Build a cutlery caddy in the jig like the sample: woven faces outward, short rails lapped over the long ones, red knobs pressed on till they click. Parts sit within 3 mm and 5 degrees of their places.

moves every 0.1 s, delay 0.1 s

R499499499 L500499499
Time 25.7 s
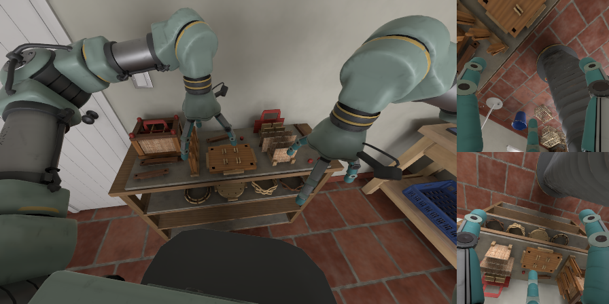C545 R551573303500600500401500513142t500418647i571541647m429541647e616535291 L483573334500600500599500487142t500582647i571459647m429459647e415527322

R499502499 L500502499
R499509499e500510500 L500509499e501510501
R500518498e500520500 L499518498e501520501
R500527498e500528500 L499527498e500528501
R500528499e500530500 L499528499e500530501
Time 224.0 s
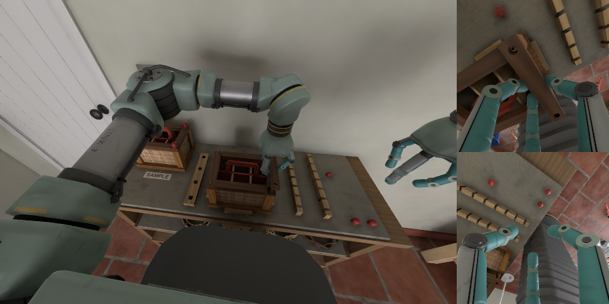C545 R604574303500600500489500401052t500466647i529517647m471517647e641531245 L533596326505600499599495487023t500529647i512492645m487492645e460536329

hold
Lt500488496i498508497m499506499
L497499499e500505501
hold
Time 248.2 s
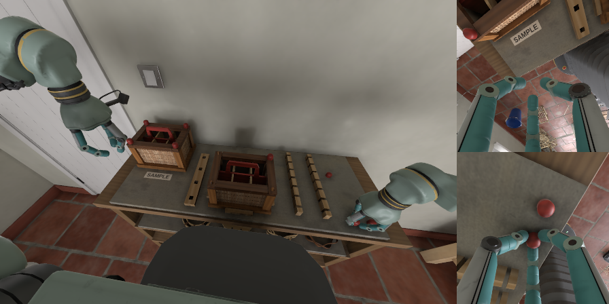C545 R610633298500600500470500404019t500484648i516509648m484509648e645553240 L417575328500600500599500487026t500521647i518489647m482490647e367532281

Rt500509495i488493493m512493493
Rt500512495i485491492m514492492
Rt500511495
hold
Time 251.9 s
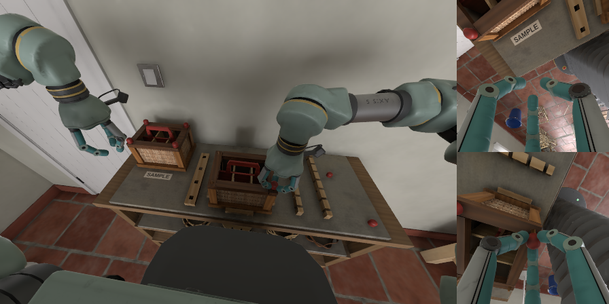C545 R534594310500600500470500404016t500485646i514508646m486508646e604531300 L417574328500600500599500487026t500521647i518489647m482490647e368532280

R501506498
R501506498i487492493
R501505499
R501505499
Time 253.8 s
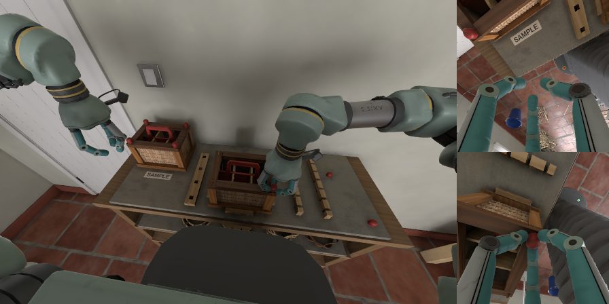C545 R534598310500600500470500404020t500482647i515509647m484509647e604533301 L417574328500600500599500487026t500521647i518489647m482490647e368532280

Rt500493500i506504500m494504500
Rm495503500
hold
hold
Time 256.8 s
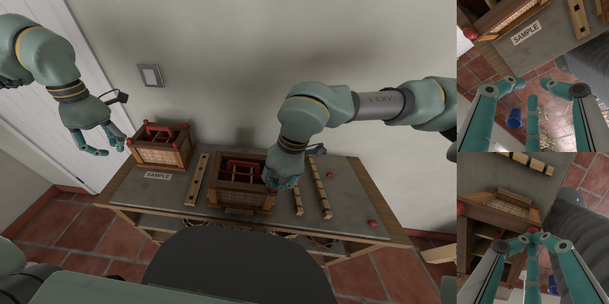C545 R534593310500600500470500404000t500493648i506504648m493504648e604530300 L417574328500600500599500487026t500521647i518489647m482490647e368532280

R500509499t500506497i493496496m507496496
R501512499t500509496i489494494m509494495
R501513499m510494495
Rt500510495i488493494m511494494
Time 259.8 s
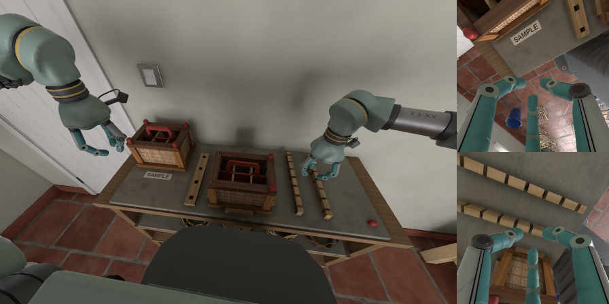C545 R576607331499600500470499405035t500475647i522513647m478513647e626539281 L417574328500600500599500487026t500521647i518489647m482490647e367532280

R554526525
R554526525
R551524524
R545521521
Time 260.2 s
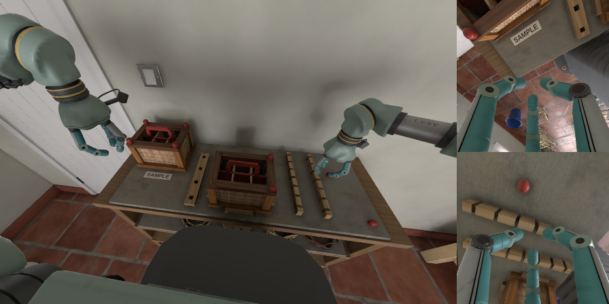C545 R595616340499600499470499405035t500475647i522513647m478513647e628544279 L417574328500600500599500487026t500521647i518489647m482490647e367532280

R535517516
R525511511
R514506506
R507502502
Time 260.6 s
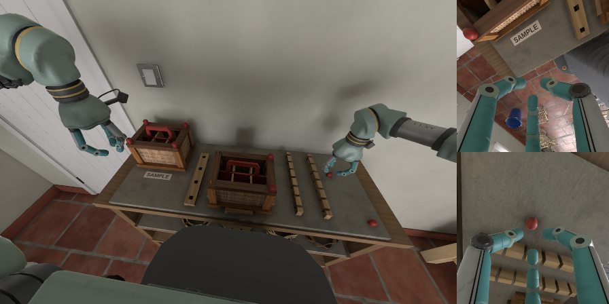C545 R608623346499600500470499405035t500475647i522513647m478513647e628548280 L417574328500600500599500487026t500521647i518489647m482490647e367532280

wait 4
L500499499
hold
R499498499
hold
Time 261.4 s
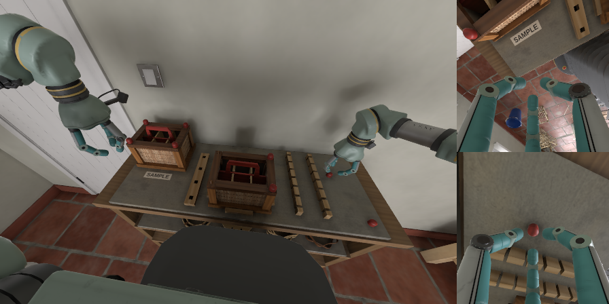C545 R610624347500600500470500405035t500475647i522513647m478513647e628549280 L416574328500600500599500487026t500521647i518489647m482490647e367532280

hold
R499503499
R500509499
R500517498
R500521498e497509505
R500519498
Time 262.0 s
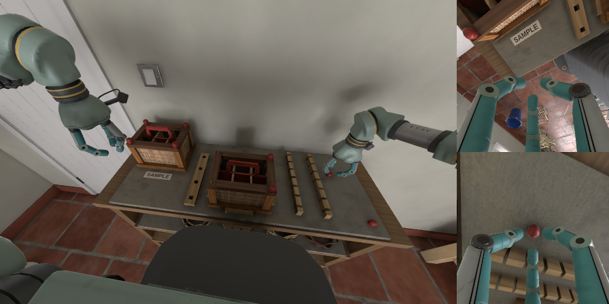C545 R610627347500600500470500405035t500475647i522513647m478513647e627550281 L416574328500600500599500487026t500521647i518489647m482490647e367532280

R500514499
hold
R500503499
hold
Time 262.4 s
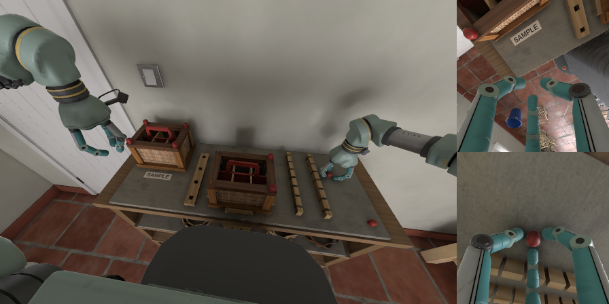C545 R610633347500600500470500405035t500475647i522513647m478513647e627552281 L416574328500600500599500487026t500521647i518489647m482490647e367532280

hold
hold
Rt500504500i497498500m504498500
Rt500505500i496498500
Rt500505500i496498500m504498500
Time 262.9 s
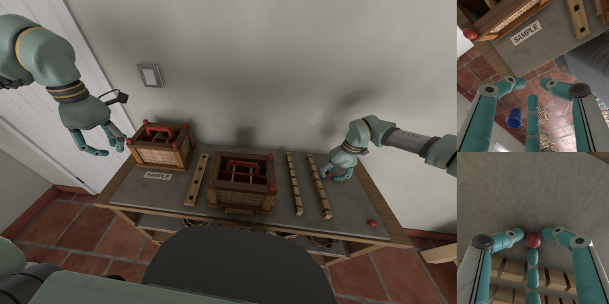C545 R610633347500600500470500405032t500476647i521512647m479512647e627553282 L416574328500600500599500487026t500521647i518489647m482490647e367532280

Rt500505500i496498500m504497500
Rt500505500i496497500m504497500
Rt500505500i496497500m504497500
Rt500505500i496497500m505498500
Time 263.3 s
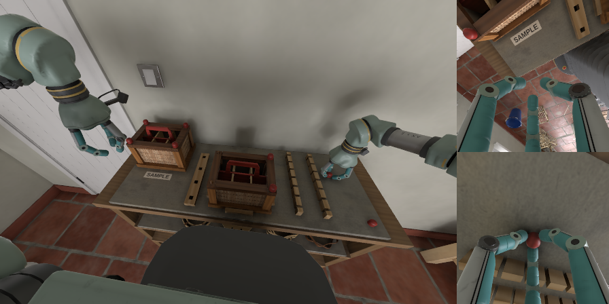C545 R610633347500600500470500405021t500483647i516509647m484509647e627553282 L416574328500600500599500487026t500521647i518489647m482490647e367532280

Rt500502499i498499499m503499499
Rt500505497i492496496m508496496
R500499498t500509495i487493493m513492493
Rt500511495i486492492m514492492
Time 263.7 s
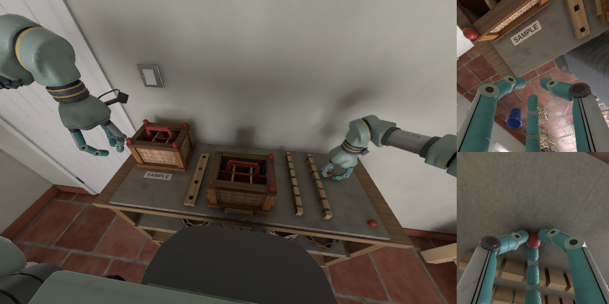C545 R610633347500600500470500405018t500484646i515509647m486508647e627553282 L416574328500600500599500487026t500521647i518489647m482490647e367532280

Rt500510495
hold
hold
R500492499
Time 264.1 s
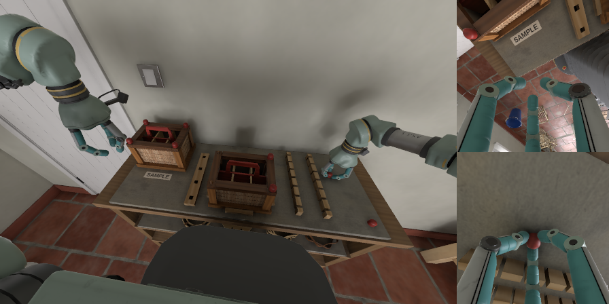C545 R610633347500600500470500405016t500485646i515508646m486508646e627553281 L416574328500600500599500487026t500521647i518489647m482490647e367532280

R500483499
R500466499
R500453499
R498441499
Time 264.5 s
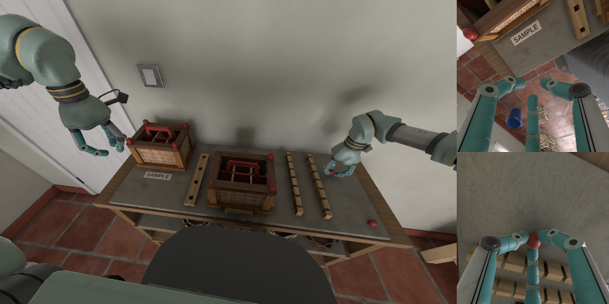C545 R610626347500600500470500405016t500485646i515508646m486508646e627550281 L416574328500600500599500487026t500521647i518489647m482490647e367532280

R494438499
R482439499
R469444499
R454453499
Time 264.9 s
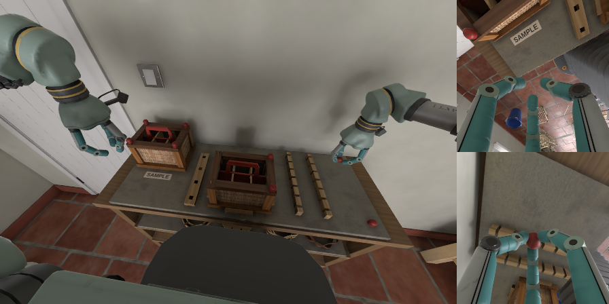C545 R606606347500600500470500405016t500485646i515508646m486508646e627540279 L416574328500600500599500487026t500521647i518489647m482490647e367532280

R444463499
R437474499
R435481499
R433487499
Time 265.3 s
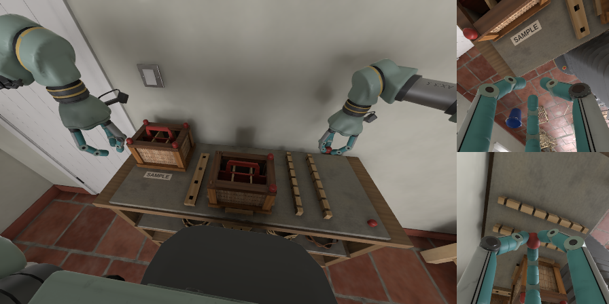C545 R588594347500600500470500405016t500485646i515508646m486508646e622532284 L417574328500600500599500487026t500521647i518489647m482490647e367532280

R433491500
R432494499
R432495499
R432495499
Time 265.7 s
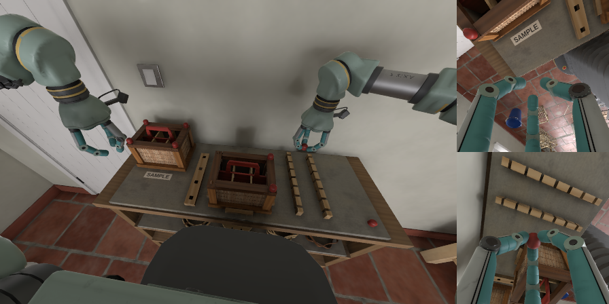C545 R565591348500600500470500405016t500485646i515508646m486508646e612530293 L417575328500600500599500487026t500521647i518489647m482490647e367532280

R432495500
R432495500
R433496499
R433496499
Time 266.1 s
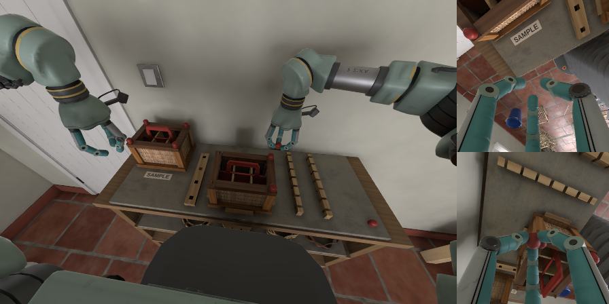C545 R541590348500600500470500405016t500485646i515508646m486508646e598528302 L417575328500600500599500487026t500521647i518489647m482490647e367532280

R433495499
R433495499
R433495499
R433496499
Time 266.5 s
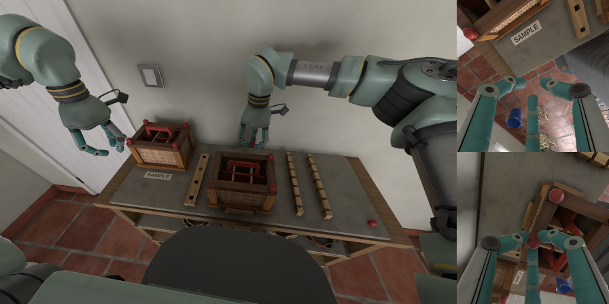C545 R518589348500600500470500405016t500485646i515508646m486508646e581528310 L417575327500600500599500487026t500521647i518489647m482490647e368532280

R435498499
R443504499
R454511499
R472515499
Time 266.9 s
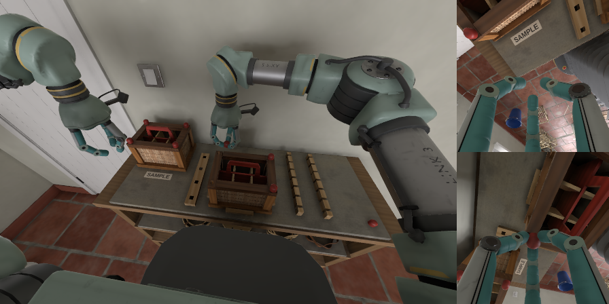C545 R497589348500600499470500405016t500485646i515508646m486508646e561528314 L417575327500600500599500487026t500521647i518489647m482490647e368532280

R487515499
R497510499
hold
hold
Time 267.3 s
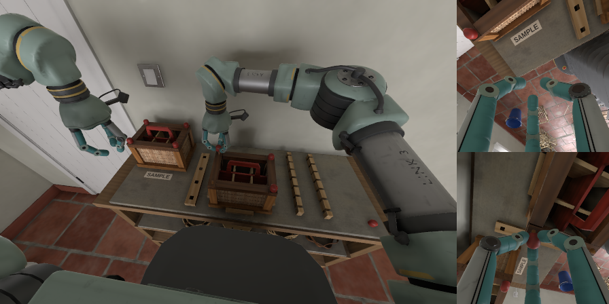C545 R491594348500600500470500405016t500485646i515508646m486508646e554532315 L417574327500600500599500487026t500521647i518489647m482490647e368531280

hold
hold
R501499498
hold
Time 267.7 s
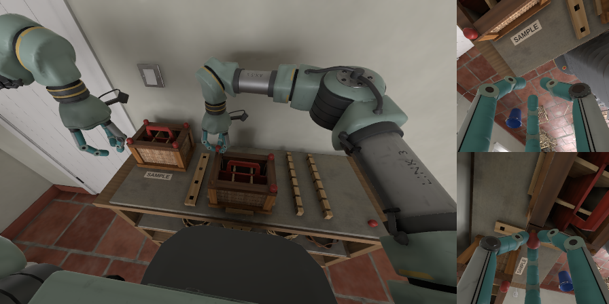C545 R491594348500600500470500405016t500485646i515508646m486508646e554532315 L417575327500600500599500487026t500521647i518489647m482490647e368532280

R502500499
R501501500
R501503500t500508496m514492492
R501504499
R501505498
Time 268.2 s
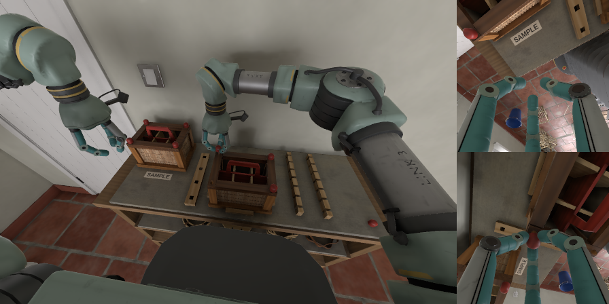C545 R491595349500600500470500405016t500485646i515508646m486508646e553532315 L417574327500600500599500487026t500521647i518489647m482490647e368532280

R501505498
R501505499
R501505499
hold
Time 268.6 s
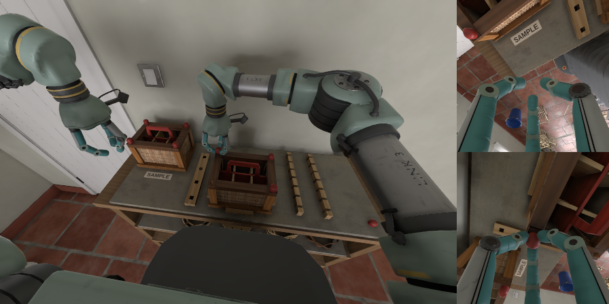C545 R491597348500600500470500405016t500484646i515508646m486507646e554534315 L417575327500600500599500487026t500521647i518489647m482490647e368532280

hold
hold
hold
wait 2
R502499498
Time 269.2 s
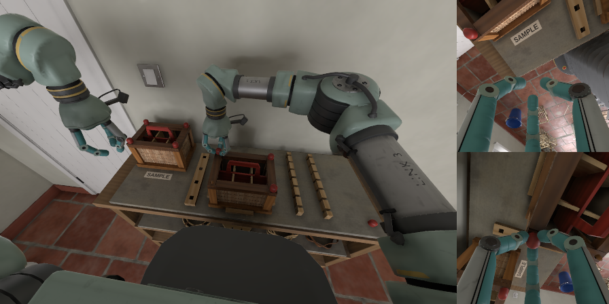C545 R491598349500600500470500405016t500484646i515508646m486507646e553535315 L417575327500600500599500487026t500521647i518489647m482490647e368532280

hold
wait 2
Rt500507497i490495495m510495495
Rt500502499i496498498m504498498
Rt500499500i501500500m499500500
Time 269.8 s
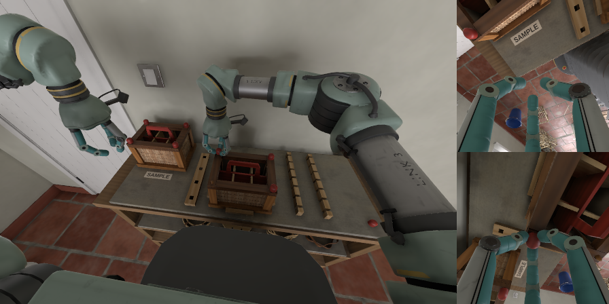C545 R491598348500600500470500405016t500484646i515508646m486507646e554535315 L417575327500600500599500487026t500521647i518489647m482490647e368532280

Rt500498500i502501500m498501500
Rt500497500i503501500m497502500
Rt500496500i503502500m497502500
Rt500494500i505503500m495504500
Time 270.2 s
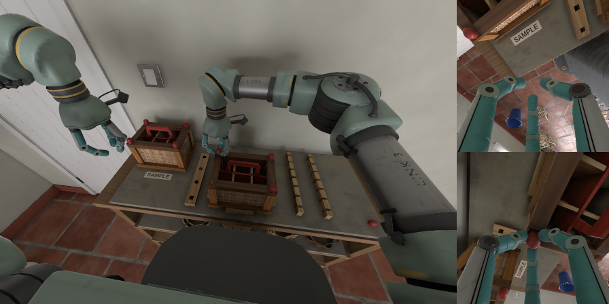C545 R491598348500600500470500405021t500482646i517509646m484508646e554535315 L417575327500600500599500487026t500521647i518489647m482490647e368532280

hold
Rt500496500
Ri501501500
R501498498
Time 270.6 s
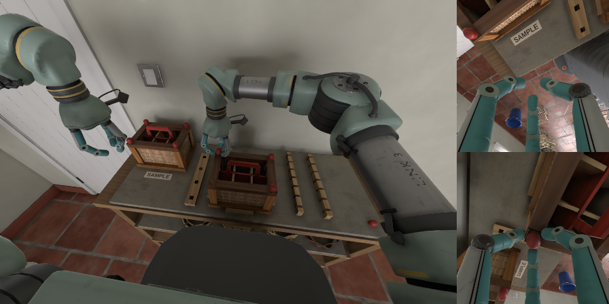C545 R491598348500600500470500405033t500476646i522512646m479512646e554535315 L417575327500600500599500487026t500521647i518489647m482490647e368532280

R501493498
R502487498
R502484498
R502484498
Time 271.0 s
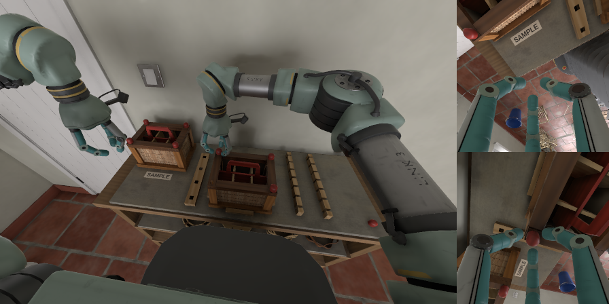C545 R491596348500600500470500405034t500475646i522512646m479512646e554534315 L417575327500600500599500487026t500521647i518489647m482490647e368532280

R501489498
hold
hold
hold
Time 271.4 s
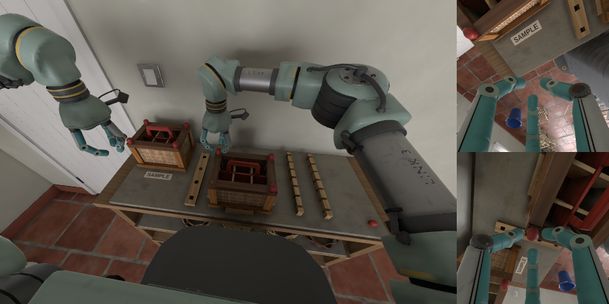C545 R491593348500600500470500405034t500475646i522512646m479512646e554531315 L417575327500600500599500487026t500521647i518489647m482490647e368532280

Rt500503500i497499500m503498500
Rt500504500i496498500m504498500
Rm504498500
Rt500504500i496498500m504498500
Rt500504500i496498500m504498500
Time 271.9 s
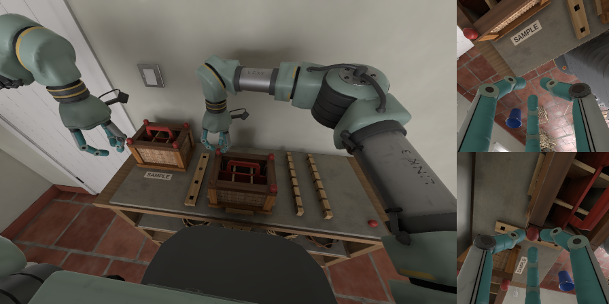C545 R491593348500600500470500405026t500479646i518510646m482510647e554531314 L417575327500600500599500487026t500521647i518489647m482490647e368532280

Rt500504500i496498500m504498500
Rt500504500i496498500m504497500
Rt500504500i496498500m504497500
Rt500504500i496498500m504497500
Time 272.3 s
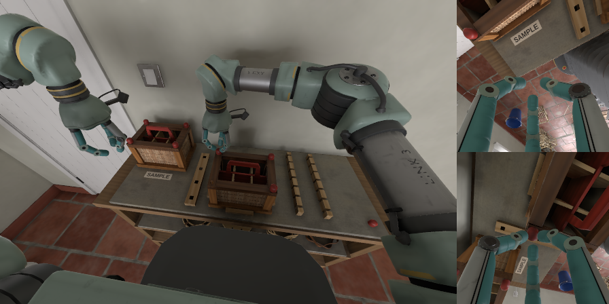C545 R491593348500600500470500405016t500484646i514508646m486508647e554531314 L417575327500600500599500487026t500521647i518489647m482490647e368532280

Rt500504500i496497500m505498500
Rt500504500i496497500m505498500
Rt500504500i496497500m505498500
Rt500504500i495498500m505497500
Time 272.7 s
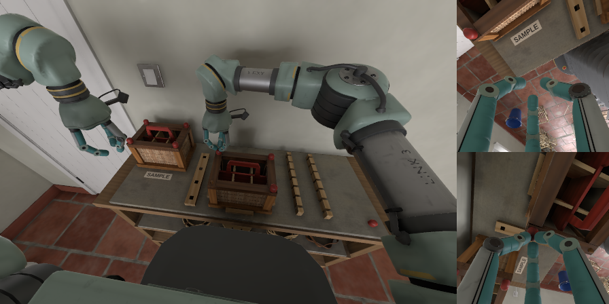C545 R491593348500600500470500405006t500488646i510505647m492505647e554531314 L417575327500600500599500487026t500521647i518489647m482490647e368532280

Rt500504501i495498500m504497500
Rt500504501i495498500
R500501498t500505500i496498499m503498499
R500503499t500505497i493496496m508496496
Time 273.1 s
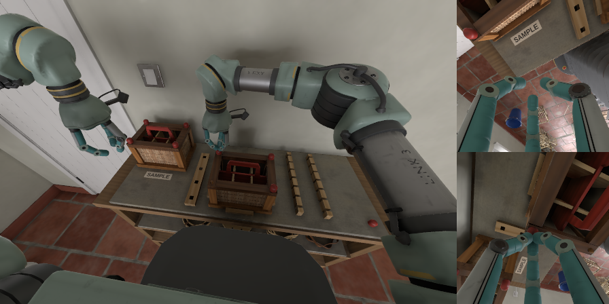C545 R491593348500600500470500405000t500492648i507504648m493504648e554531314 L417575327500600500599500487026t500521647i518489647m482490647e368532280

R500506499t500505497i493496496m507496496
R501508499m507496496
R501511499i493496496m507496496
R501513499
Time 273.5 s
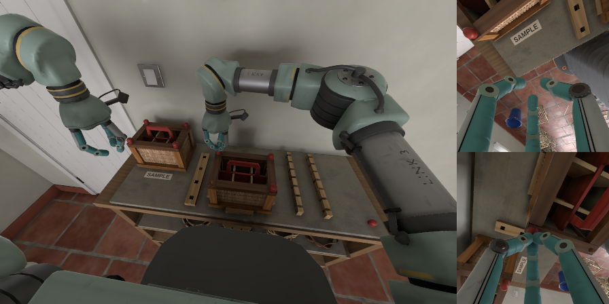C545 R491594349500600500470500405000t500492647i507503647m494503648e554532315 L417574328500600500599500487026t500521647i518489647m482490647e368532281

R501513500t500505498
Rt500516491i479489486m521489486
R502510500t500527482i467482472m533482471
R502507500t500533475i461479461m538479460
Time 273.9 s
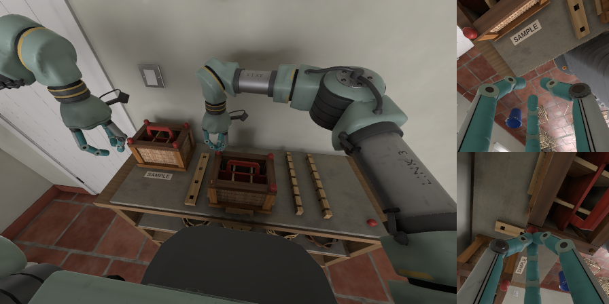C545 R491594349499600501470500405000t500493647i506503647m494503647e553532316 L417574328500600500599500487026t500521647i518489647m482490647e368532281

R502504500t500531476i462479462m537479461
R502502499
R501501499
Rt500530477
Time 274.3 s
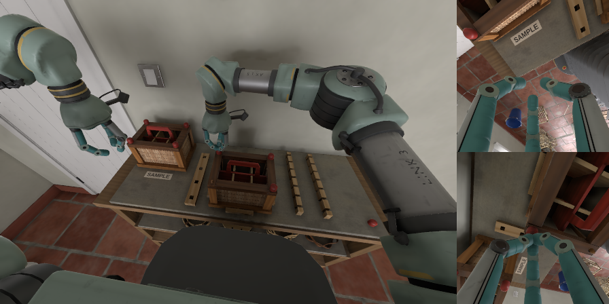C545 R491594349500600500470500405000t500494646i505503646m495503647e553532315 L417575328500600500599500487026t500521647i518489647m482490647e368532281

hold
hold
R501494498t500526480i467481468m533481467
R504486498t500509491i484491485m516491485
R513478494t500488499i508505498m492504498
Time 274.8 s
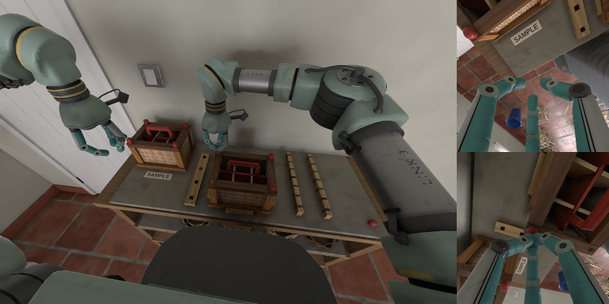C545 R491594348500600500470500405000t500494646i505503646m495503647e553532315 L417574328500600500599500487026t500521647i518489647m482490647e368532280

R526476489t500481501i517510500m483510500
R543482481
R557491477i512508503
R565498474
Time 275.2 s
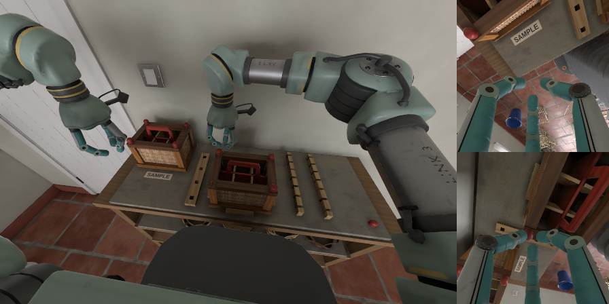C545 R498587346500600500470500404024t500478646i517509645m483509646e562526313 L417575327500600500599500487026t500521647i518489647m482490647e368531280

R568502473
R567503473
R566503472
R566503473
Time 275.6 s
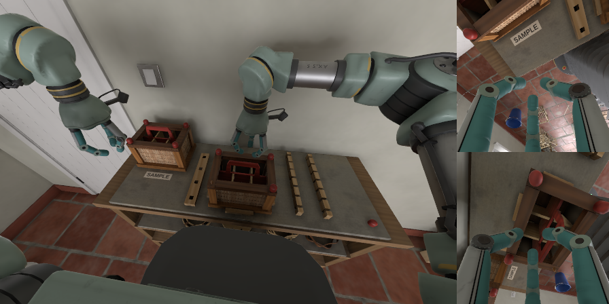C545 R520587337499600500470500405034t500475647i522513647m478512646e584526308 L417574328500600500599500487026t500521647i518489647m482490647e368532280

R567503472
R567503473
R567503473
R567503473
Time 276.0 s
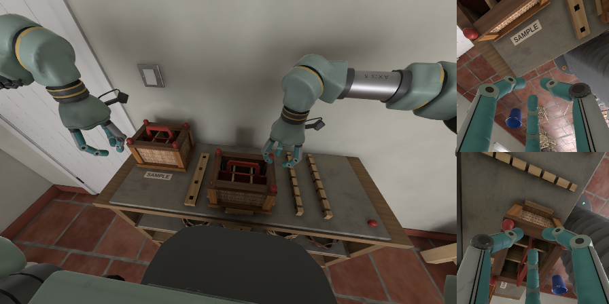C545 R542589328500600501470500405035t500475647i522513647m478512646e606527297 L417575328500600500599500487026t500521647i518489647m482490647e368532280

R567504473
R566503472
R566504472
R566503473
